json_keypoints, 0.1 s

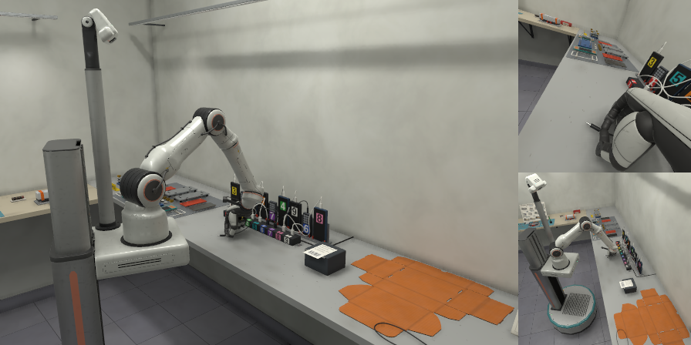R 462 391 778, -29 3 -96, 11 99 0, 0, tips 25 56 155, 27 74 157, 9 62 95, -14 58 85, -30 58 77. Base. Camera -56 -1384 1538, 35 91 -24, 93 -36 -1
{"arm": {"points": [495.9, 387.6, 893.0, 460.5, 381.2, 778.1, 462.6, 401.1, 778.0], "thumb": [24.6, 56.0, 154.8], "index": [26.8, 74.0, 157.2], "middle": [9.4, 61.7, 95.2], "ring": [-14.0, 57.7, 85.1], "little": [-30.0, 57.5, 76.8]}, "base": [0.0, 0.0, 0.000]}

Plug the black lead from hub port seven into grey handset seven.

{"arm": {"points": [496.3, 387.6, 897.8, 460.9, 381.2, 782.9, 463.0, 401.1, 782.9], "thumb": [25.4, 60.3, 152.7], "index": [27.5, 69.4, 155.0], "middle": [9.4, 61.7, 92.3], "ring": [-14.1, 58.3, 82.3], "little": [-29.8, 57.8, 75.7]}, "base": [0.0, -0.1, 0.000]}
